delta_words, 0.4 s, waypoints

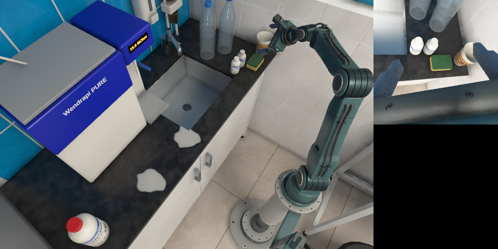R 305 719 863, -39 63 67, 49 -47 73, 110. Camera 1905, -5 85 52, 100 6 0

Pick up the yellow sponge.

R right 38 down 123 away 86 tipnear 18 cw 14 tipleft 19
